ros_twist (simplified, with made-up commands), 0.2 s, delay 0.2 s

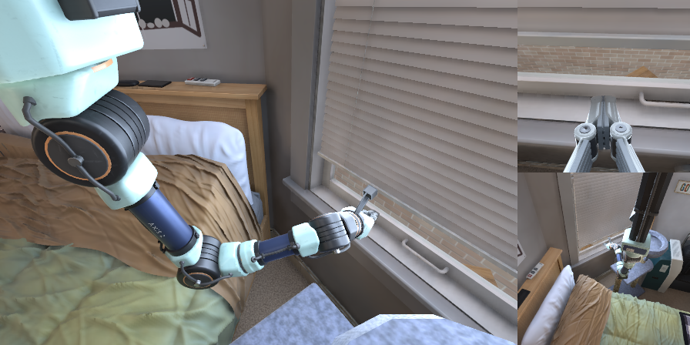R 456 313 848, 49 75 -44, 84 -54 1, 0. Base. Camera 337 -211 1385, -30 73 -62, 94 33 -8

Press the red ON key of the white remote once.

twist: {linear: {x: -0.183, y: 0.095, z: 0.149}, angular: {x: -0.06, y: 0.02, z: 0.18}}
gripper: {position: 0.000}
cmd_vel: {linear: {x: 0.000, y: 0.000}, angular: {z: 0.00}}
